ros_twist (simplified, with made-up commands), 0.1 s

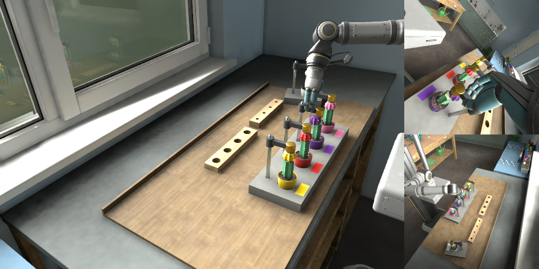R 407 -18 165, 0 0 -100, -5 100 0, 7, tips 13 31 104, 20 51 105, 5 49 105. Base. Camera 149 877 615, 51 -69 -52, -82 -57 -5

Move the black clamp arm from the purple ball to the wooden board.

twist: {linear: {x: 0.000, y: 0.000, z: 0.000}, angular: {x: 0.00, y: 0.00, z: 0.00}}
gripper: {position: 0.000}
thumb: {thumb_x: 0.000, thumb_y: 0.000, thumb_z: 0.000}
index: {index_x: 0.000, index_y: 0.000, index_z: 0.000}
middle: {middle_x: 0.000, middle_y: 0.000, middle_z: 0.000}
cmd_vel: {linear: {x: 0.000, y: 0.000}, angular: {z: 0.00}}
